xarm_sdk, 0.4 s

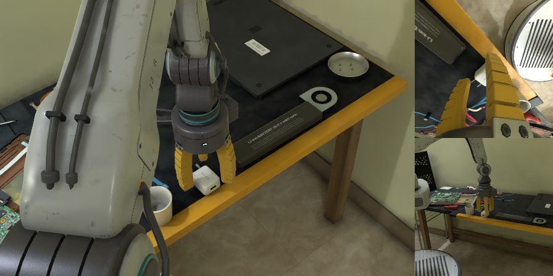R 463 -10 25, 0 0 -100, -96 -28 0, 59. Camera -100 -145 723, 67 15 -73, 15 -99 -7
arm.set_servo_cartesian([463.2, -9.6, 25.4, 179.9, 0.0, -73.5])
arm.set_gripper_position(494)

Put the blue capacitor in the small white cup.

arm.set_servo_cartesian([508.2, 31.1, 67.8, 181.7, -0.7, -69.7])
arm.set_gripper_position(302)
